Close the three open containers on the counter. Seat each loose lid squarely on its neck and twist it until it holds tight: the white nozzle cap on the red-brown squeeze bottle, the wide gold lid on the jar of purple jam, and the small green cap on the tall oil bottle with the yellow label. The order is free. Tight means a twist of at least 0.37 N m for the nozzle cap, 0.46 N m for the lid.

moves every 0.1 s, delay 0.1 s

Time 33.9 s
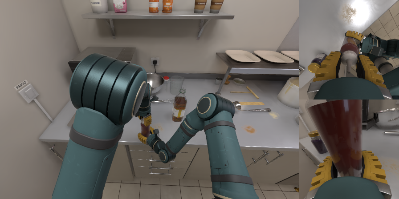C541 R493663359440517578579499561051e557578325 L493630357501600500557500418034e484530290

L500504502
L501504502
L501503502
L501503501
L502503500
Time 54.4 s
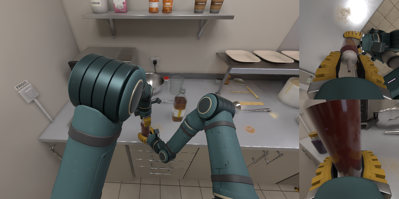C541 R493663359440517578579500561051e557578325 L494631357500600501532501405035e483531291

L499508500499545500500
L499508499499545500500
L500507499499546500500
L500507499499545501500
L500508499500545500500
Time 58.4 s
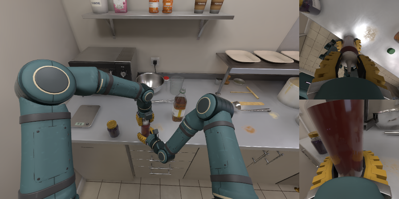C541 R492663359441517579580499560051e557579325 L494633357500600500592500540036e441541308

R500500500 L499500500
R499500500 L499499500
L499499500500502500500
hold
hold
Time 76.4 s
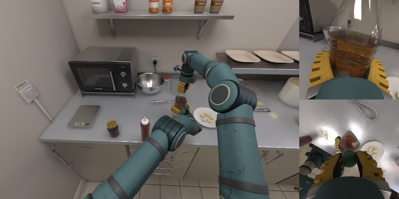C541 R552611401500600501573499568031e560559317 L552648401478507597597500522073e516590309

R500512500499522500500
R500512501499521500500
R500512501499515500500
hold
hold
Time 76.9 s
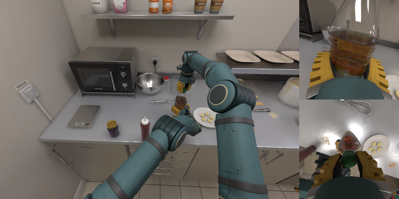C541 R552611402500600501588499548031e559559317 L552648401480507598598500520072e516589309

R499506500499504500515 L498500503500496500514
R499501500 L500500500
hold
R500501500 L500500500
hold
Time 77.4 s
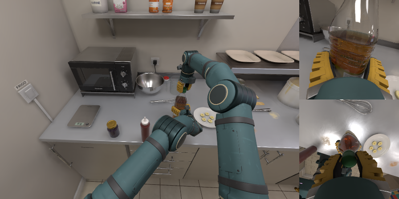C541 R552611401500600500588500547037e559559317 L552648400478507597598500522082e516589308

R500500501
hold
hold
hold
R501487500 L503500489
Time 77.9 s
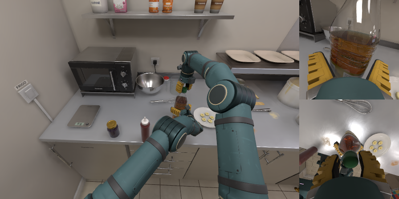C541 R552611401500600500589500545046e558559317 L552648400476507597597500524087e517590308

R502474498 L506499477
R506462486 L509496463
R511459474 L510493456e508477485
R514463469 L512488454
R513472471 L511482457
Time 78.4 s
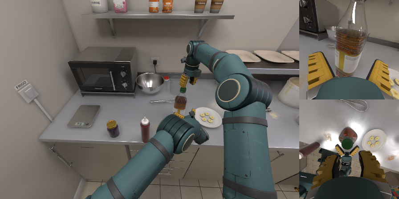C541 R555596395500600501589499545046e560551312 L556646384477507597597501523087e520583304

R511481478 L509477465
R508487485 L507476473
R504494492 L505479481
L503487488
L501493494
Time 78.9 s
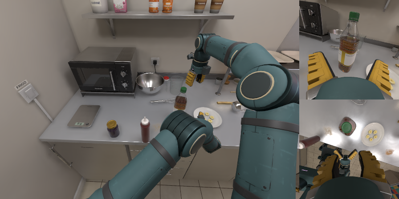C541 R559588386500600501589499545046e565540302 L560636369477507597597500523087e521570296

hold
hold
hold
hold
hold
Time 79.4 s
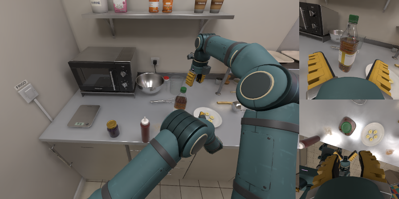C541 R559588386500600500589499545046e565540301 L560634368476507597597500524087e521568294

hold
hold
hold
hold
hold
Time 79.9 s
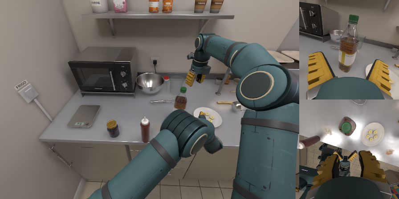C541 R559588386500600500589499545046e565540301 L560635368476507597597500524087e521568294

hold
hold
hold
hold
hold
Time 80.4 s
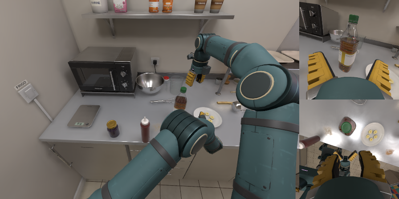C541 R559588386500600500589499545046e565540301 L560635368476507597597500524087e521568294

done
